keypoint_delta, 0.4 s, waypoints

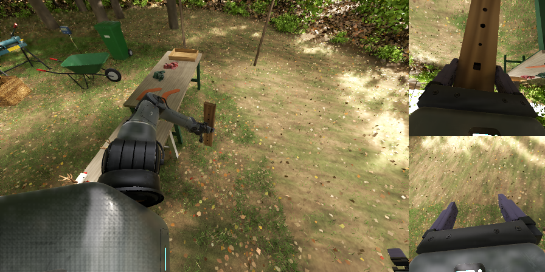R 581 536 -74, 71 64 29, 27 13 -95, 94. L 30 816 716, 31 70 65, -90 0 44, 82. Base. Head 80 52. Camera 1890, 0 79 61, 100 0 0

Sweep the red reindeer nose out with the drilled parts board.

R500499500500502500500502500 L469515516468482504464482552 B499500500
